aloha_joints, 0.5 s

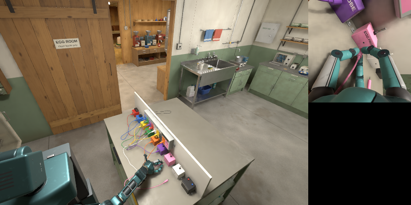R joints -108 23 78 24 -49 50, -107 620 892, 3 95 -32, 87 13 47, 7, tips 0 -9 150, 12 7 151, -11 6 151. Torso joints 647. Base. Camera 420 197 1943, -70 45 -56, 52 85 3
[-1.885, 0.409, 1.355, 0.424, -0.852, 0.875, 0.05, 0.000, -0.009, 0.150, 0.012, 0.007, 0.151, -0.011, 0.006, 0.151, 0.647, 0.000, 0.000, 0.000]

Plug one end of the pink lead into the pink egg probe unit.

[-1.866, 0.461, 1.240, 0.491, -0.792, 0.780, 0.13, -0.001, 0.013, 0.135, -0.016, -0.008, 0.129, 0.019, -0.013, 0.125, 0.647, 0.000, 0.000, 0.001]
